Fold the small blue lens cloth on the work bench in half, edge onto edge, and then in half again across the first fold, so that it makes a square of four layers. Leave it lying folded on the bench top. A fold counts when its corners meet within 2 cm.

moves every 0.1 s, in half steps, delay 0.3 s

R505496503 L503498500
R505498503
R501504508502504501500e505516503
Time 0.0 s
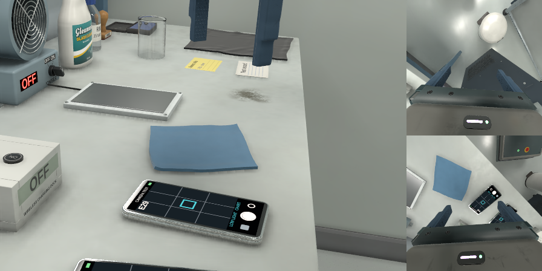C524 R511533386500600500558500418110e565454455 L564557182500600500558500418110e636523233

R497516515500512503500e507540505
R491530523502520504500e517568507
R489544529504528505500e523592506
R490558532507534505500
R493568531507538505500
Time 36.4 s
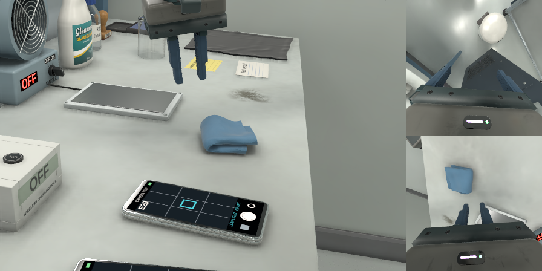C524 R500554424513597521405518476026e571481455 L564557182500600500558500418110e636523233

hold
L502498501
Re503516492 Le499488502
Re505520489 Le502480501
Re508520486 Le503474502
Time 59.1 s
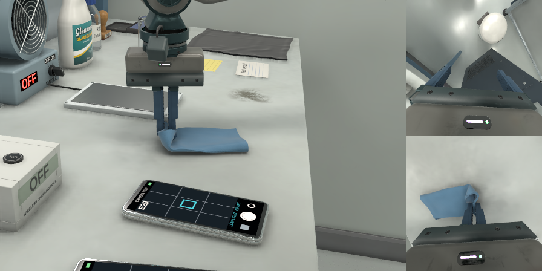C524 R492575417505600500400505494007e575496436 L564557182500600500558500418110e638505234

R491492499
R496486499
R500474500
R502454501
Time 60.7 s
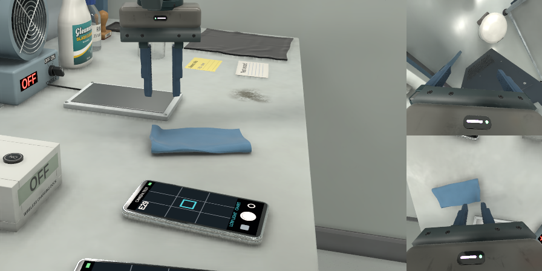C524 R490559417505600500400505494031e573486443 L564557182500600500558500418110e638505234

R515506506499448502500
R520510509499432502500
R524514512499420502500
R527514514498408503500
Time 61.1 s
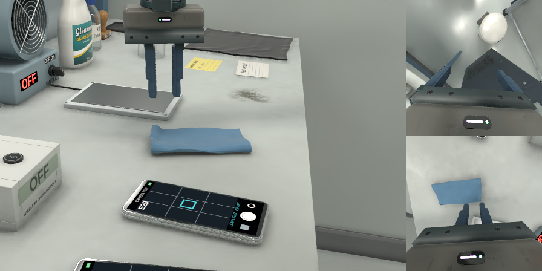C524 R491559418504600500402504481025e574486444 L564557182500600500558500418110e638505234

R529516515498402503500
R530516516498398503500
R530516513497398500500
R530516513499402502500
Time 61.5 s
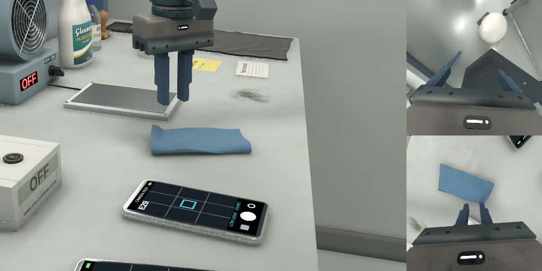C524 R496563420502600501428502431025e577483448 L564557182500600500558500418110e638505234

R526514511499408502500
R524512512499418502500
R520510509497428500500
R517508507497446500500
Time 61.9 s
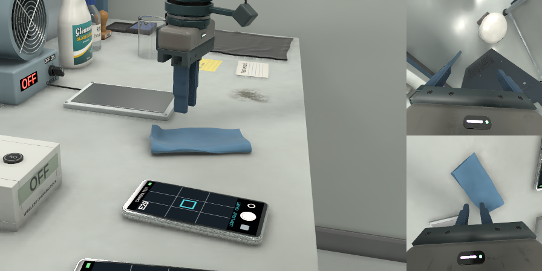C524 R500566423501600501478501402025e580480452 L564557182500600500558500418110e638505234

R514508505499464502500
R508522503499480502500
R504538501
R503542500500498500500
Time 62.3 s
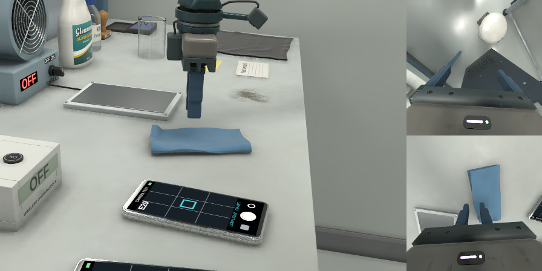C524 R503569424500600500514500401025e582479453 L564557182500600500558500418110e638505234

R503534500
R503518500
hold
hold
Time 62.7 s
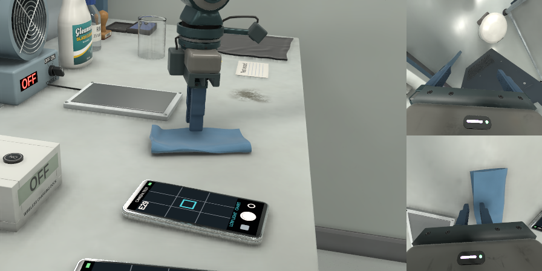C524 R503575424500600500518500402025e583485450 L564557182500600500558500418110e638505234

hold
R503500500
hold
R504500501494500498500
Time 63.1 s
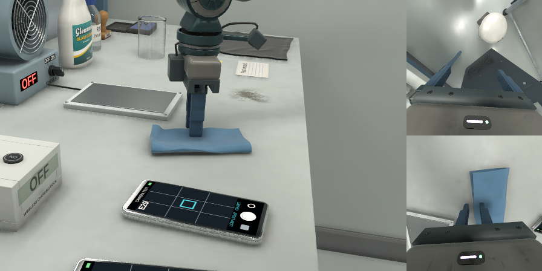C524 R503576424500600500518500402024e583487449 L564557182500600500558500418110e638505234

R504502501487500498500
R503502502487500498500
hold
hold
hold
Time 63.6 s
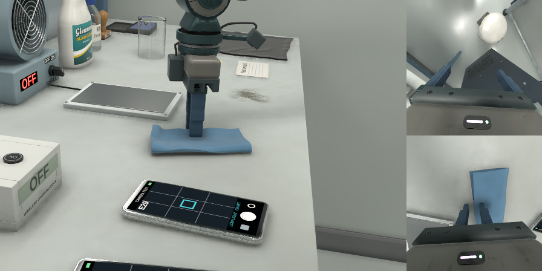C524 R503576424501600495518495402025e583486450 L564557182500600500558500418110e638505234

R503500500500502500475
hold
hold
hold
hold
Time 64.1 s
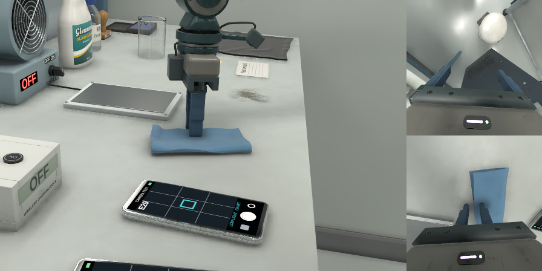C524 R503577424501600493518493402025e583486450 L564557182500600500558500418110e638505234

hold
hold
R503500502
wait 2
R503488500503500500500
R504476498507500500500
R504462491509500501500
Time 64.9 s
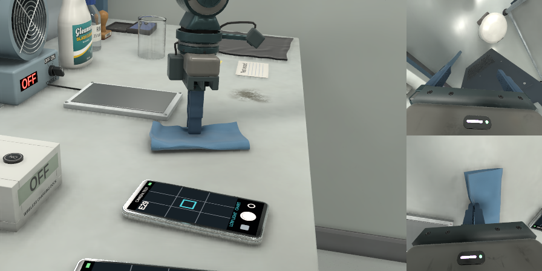C524 R503576424501600493518493402003e583485450 L564557182500600500558500418110e638505234

R505454482509500501500
R509452472509500501500
R511458466507500500500
R508470474
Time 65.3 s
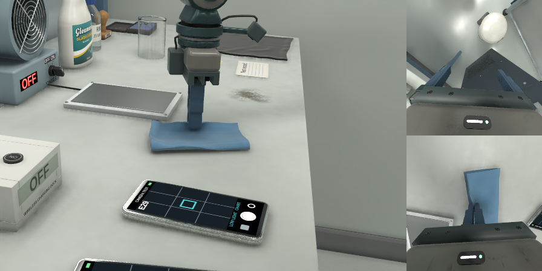C524 R503572423501600497518497402003e583482452 L564557182500600500558500418110e638505234

hold
hold
hold
hold
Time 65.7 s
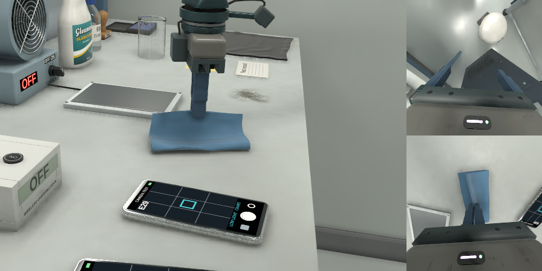C524 R504566418501600500518500402003e582479453 L564557182500600500558500418110e638505234

hold
hold
R504496498
hold
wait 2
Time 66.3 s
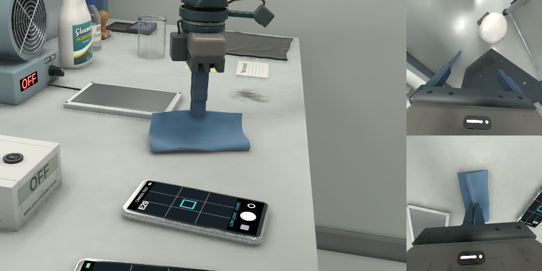C524 R504567418501600500518500402003e582479453 L564557182500600500558500418110e638505234

R504484483
R507474469
R510472454
R512478448
R513490446
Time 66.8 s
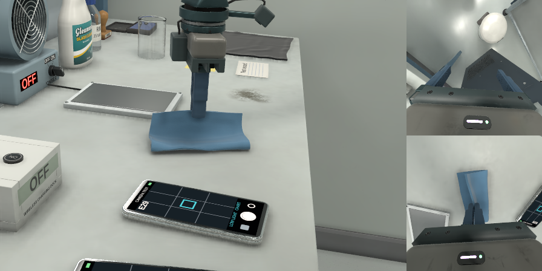C524 R504566418501600500518500402003e582479453 L564557182500600500558500418110e638505234

R512500448
R512510452
R510514461
R507510476
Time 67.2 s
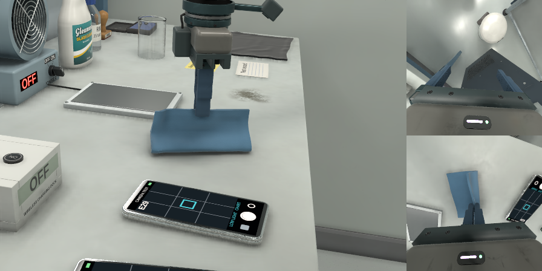C524 R506563408501600500518500402003e582483451 L564557182500600500558500418110e638505234

R505502489
hold
hold
hold
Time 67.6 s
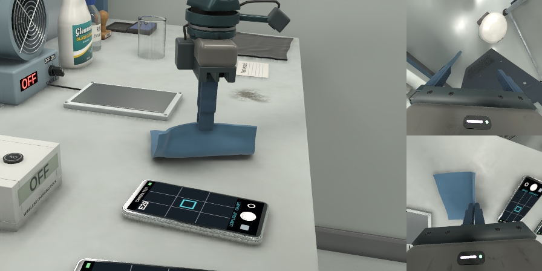C524 R507565402501600500518500402003e583489447 L564557182500600500558500418110e638505234

hold
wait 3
R504490512504504501500
R505486528509508501500
R503482544513512502500
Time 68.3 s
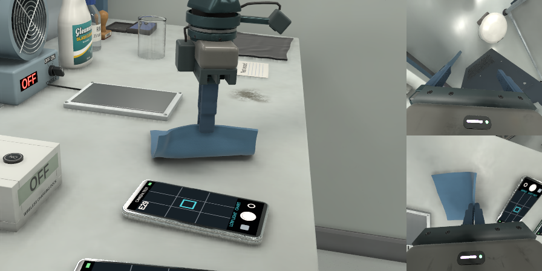C524 R507565402501600500518500402003e583489447 L564557182500600500558500418110e638505234

R504482554515514503500
R504488561515514503500
R503498563515514503500
R500508559513510502500
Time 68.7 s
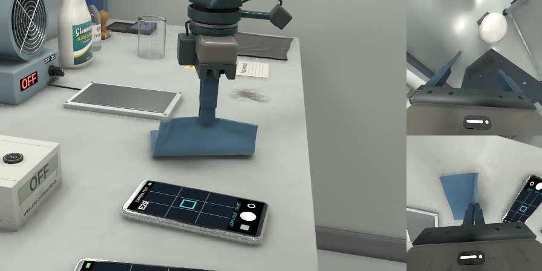C524 R507563408500600506512506401003e582485450 L564557182500600500558500418110e638505234

R500514549509508501500
R500510532
R501504516502502501500
hold
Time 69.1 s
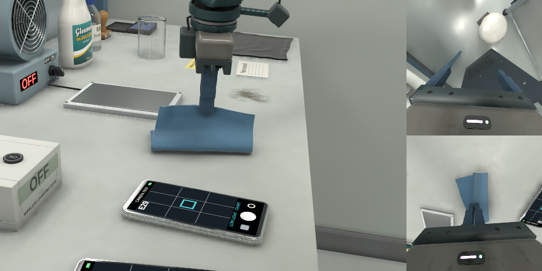C524 R507564418500599514505514401002e583481453 L564557182500600500558500418110e638505234

hold
hold
hold
R501504508500498500500
R499514516500496500500
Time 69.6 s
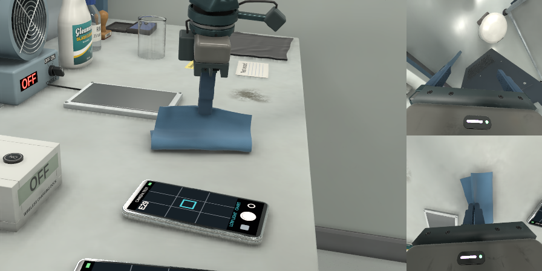C524 R507565420499599514504514401002e583481453 L564557182500600500558500418110e638505234

R498522523500494500500
R497526522
R499526519
R500522510
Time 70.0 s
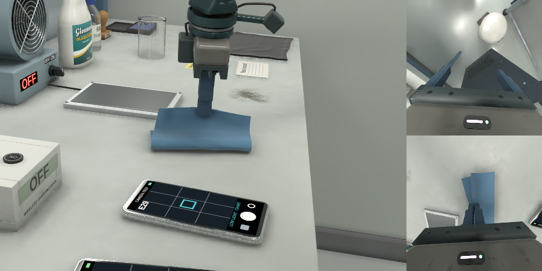C524 R506568422499599514506514401002e583482453 L564557182500600500558500418110e638505234

R501512506
hold
hold
hold
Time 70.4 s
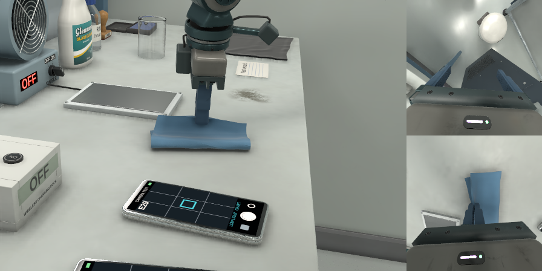C524 R506572425499599514507514401002e584485451 L564557182500600500558500418110e638505234

hold
hold
R503498502
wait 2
R502496501
hold
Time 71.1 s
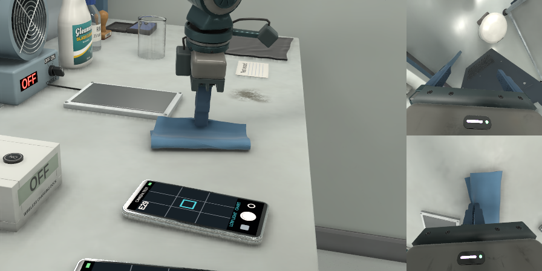C524 R506573425499599514507514401002e584485451 L564557182500600500558500418110e638505234

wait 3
R507498497
R508500496
hold
R506498499
hold
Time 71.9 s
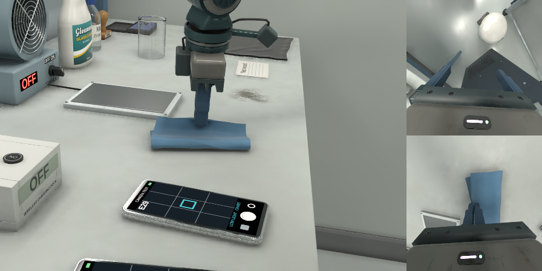C524 R506573425499599514507514401002e584485451 L564557182500600500558500418110e638505234

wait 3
R502496504500500500528
R501496508
R503496510
R503494507
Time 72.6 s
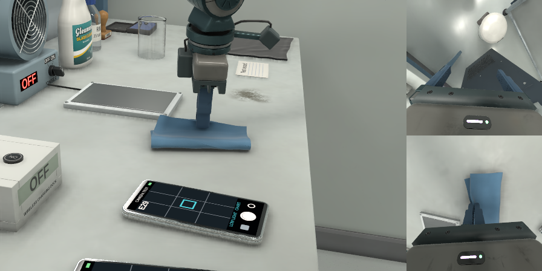C524 R506573425499599514507514401002e585485451 L564557182500600500558500418110e638505234

R504490505
R502482504
R504470505
R502460504
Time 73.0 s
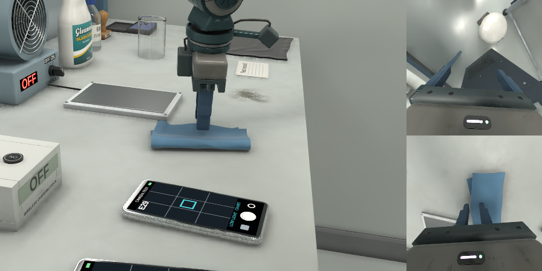C524 R506573426499599514507514401030e584484452 L564557182500600500558500418110e638505234

R500454503499506502500
R496454499499516502500
R492458497499532502500
R487462491500546500500
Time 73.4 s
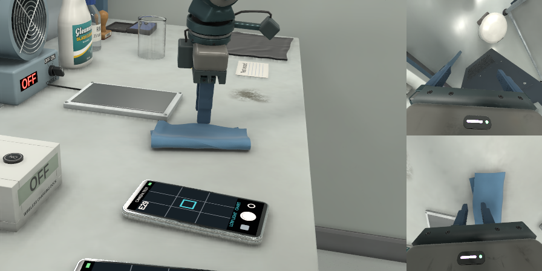C524 R506568427499599514507514401030e583477455 L564557182500600500558500418110e638505234

R479468488499560502500
R475474483497572500500
R472480481497582500500
R470484479497588500500
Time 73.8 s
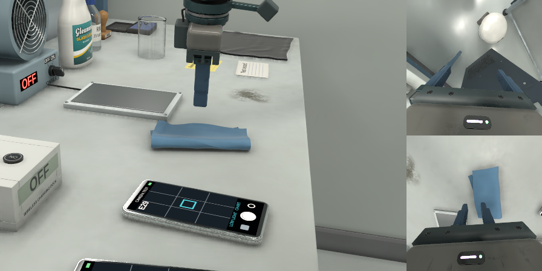C524 R504562426501599514487514402030e580475455 L564557182500600500558500418110e638505234

R469490478499592502500
R466492476499592502500
R466494476499588502500
R466496476499584502500
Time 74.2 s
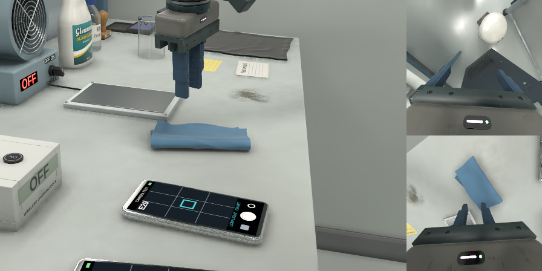C524 R499559423507599510442512419030e577481448 L564557182500600500558500418110e638505234

R469498478499574502500
R472498481499564502500
R478498482500548503500
R483498486500532503500
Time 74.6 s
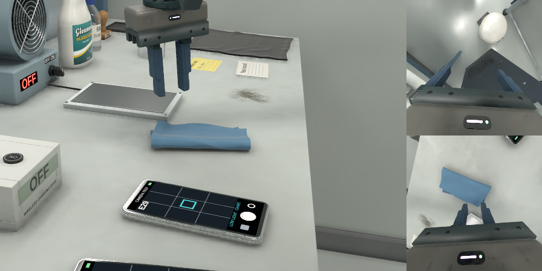C524 R492558419510599505409511460030e572488440 L564557182500600500558500418110e638505234

R491498491500518503500
hold
hold
hold
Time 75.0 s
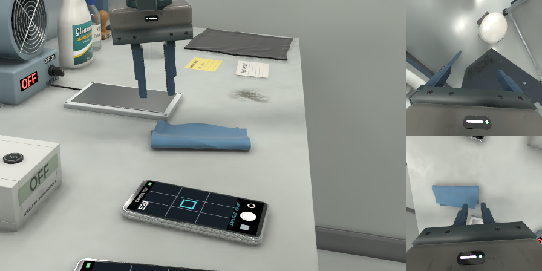C524 R488559416510599502402510486030e570490436 L564557182500600500558500418110e638505234

R519500504500498500495
R539506508
R568514514499500502500
R591520520
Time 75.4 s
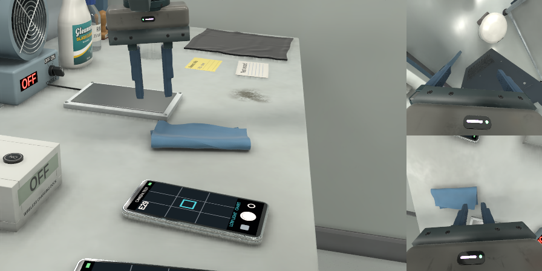C524 R488559416510600501401510488030e570490437 L564557182500600500558500418110e638505234

R605526524498504506500
R609528522499506509500
R606530520499506512500
R598530517497508515500
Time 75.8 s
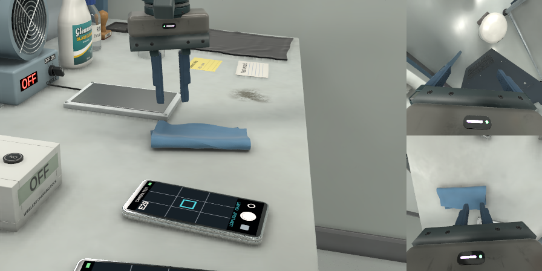C524 R499562418509600501401509488025e578482449 L564557182500600500558500418110e638505234

R583530517497510518500
R570528512496510519500
R546530508497508515500
R525532503
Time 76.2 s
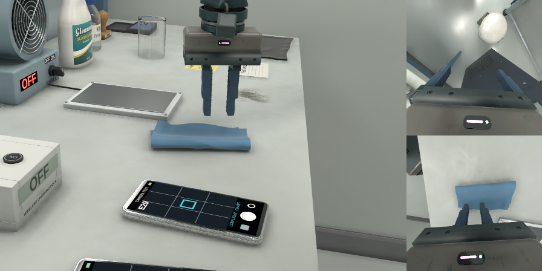C524 R514567422502600501400502491025e583468459 L564557182500600500558500418110e638505234

R509530501
R503522500
R501512498
hold
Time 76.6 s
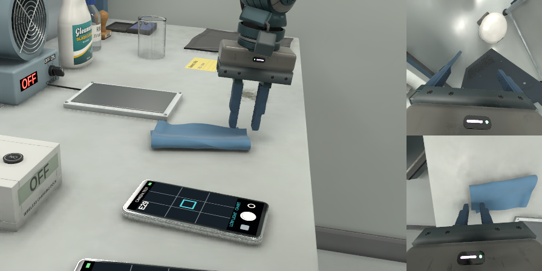C524 R523574423493600499400493497025e587463463 L564557182500600500558500418110e638505234

hold
hold
hold
R502500501500500500475
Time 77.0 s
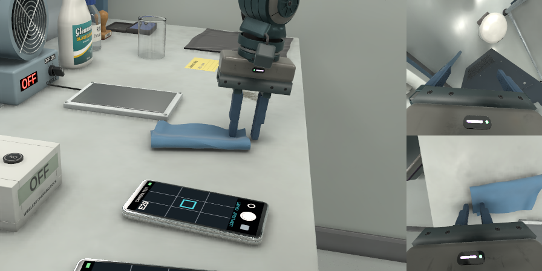C524 R523576423493600499400493497025e588467462 L564557182500600500558500418110e638505234

hold
hold
hold
R504500501
hold
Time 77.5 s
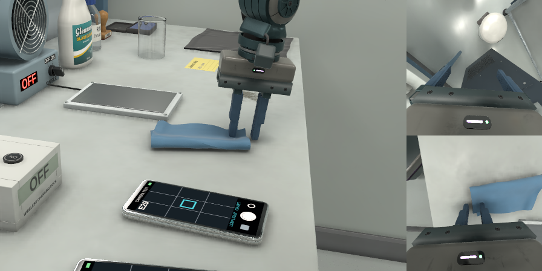C524 R523577423493600499400493497020e588467462 L564557182500600500558500418110e638505234

hold
hold
hold
hold
R503496502
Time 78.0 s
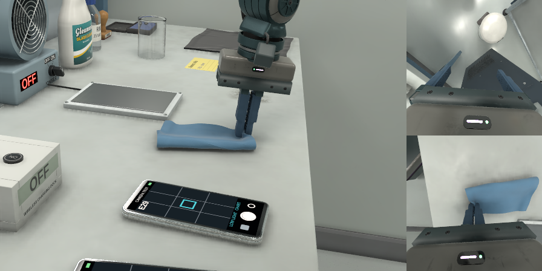C524 R523576423492600499400492497003e588467462 L564557182500600500558500418110e638505234

R502490504
R500490510501496498500
R498492513500494500500
R496494512500494500500
R500494507
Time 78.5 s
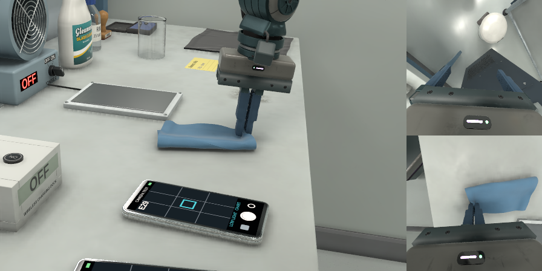C524 R523575424493600499400493496003e587465463 L564557182500600500558500418110e638505234

hold
hold
hold
hold
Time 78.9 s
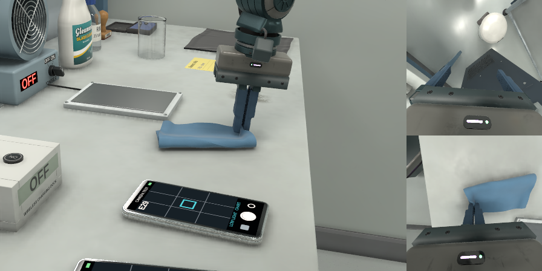C524 R522575425493600499400493494003e586463463 L564557182500600500558500418110e638505234

R505488496516498501500
R506478495530498502500
R505472493542500503500
R502472497544500504500
R500478503537500504500
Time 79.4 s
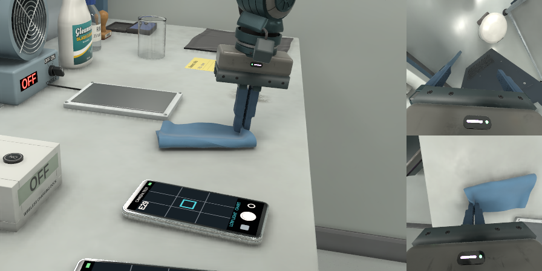C524 R522574425493600506401493492003e587465462 L564557182500600500558500418110e638505234

R499486509525500503500
R499492512
hold
hold
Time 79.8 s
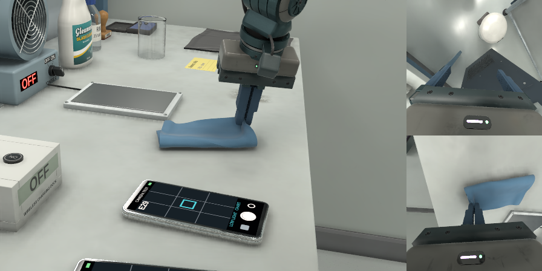C524 R522570425491596527401494491003e589473460 L564557182500600500558500418110e638505234

hold
hold
R505502503490500500500
R504508508481500499500
R505512511471500499500
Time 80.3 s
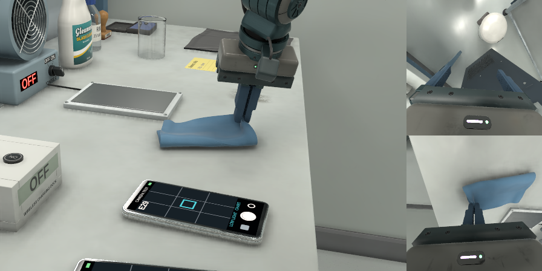C524 R522570426491595530401494491003e590475459 L564557182500600500558500418110e638505234

R504514508467500499500
R505514503467500499500
R503512500471500499500
R503506500481500499500
